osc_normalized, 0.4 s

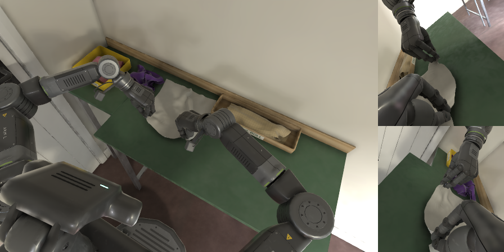R 499 32 64, 1 6 -100, 22 97 6, 0, tips 15 38 125, 23 45 124, 7 48 126, -10 43 56, -22 42 51. L 503 206 62, 1 -7 -100, -13 99 -7, 0, tips 16 -39 125, 23 -47 124, 9 -52 127, -10 -43 56, -22 -42 51. Base. Camera 146 -154 775, 47 23 -85, 49 -87 4

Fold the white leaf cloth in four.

[-0.108, -0.042, 0.261, 0.112, -0.032, -0.038, 0.99, 0.000, 0.000, 0.000, 0.000, 0.000, 0.000, 0.000, 0.000, 0.000, 0.000, 0.000, 0.000, 0.000, 0.000, 0.000, -0.109, 0.012, 0.260, -0.119, -0.014, 0.060, 0.99, 0.000, 0.000, 0.000, 0.000, 0.000, 0.000, 0.000, 0.000, 0.000, 0.000, 0.000, 0.000, 0.000, 0.000, 0.000, 0.000, 0.000, 0.000]
